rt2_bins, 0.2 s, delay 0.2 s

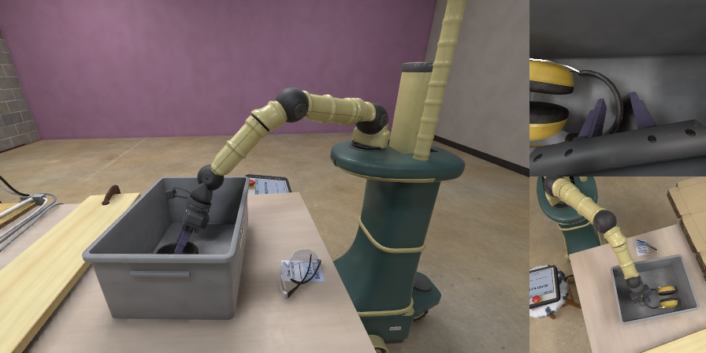R 730 325 28, 45 26 -85, 24 -96 -17, 40. Camera 497 951 503, -3 -92 -39, -100 4 -1

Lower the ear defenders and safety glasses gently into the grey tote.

0 128 128 137 128 128 128 163
